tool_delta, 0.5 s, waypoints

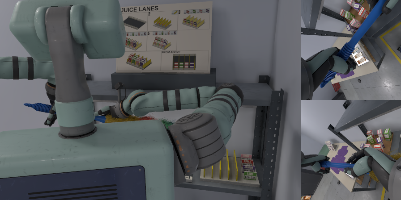R -232 309 842, -95 16 -26, -17 45 88, 7, tips 13 27 104, 18 50 105, 3 44 105. L -371 314 811, -33 81 -49, 19 -45 -87, 0, tips 12 -39 102, 19 -43 104, 4 -41 104. Base. Camera 648, -1 29 96, 100 4 0

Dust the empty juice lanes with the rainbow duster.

R439553477515510466493t502519493i498486494m500496498 L553475530518491467501t503487494i498510495m500504498 B500500500
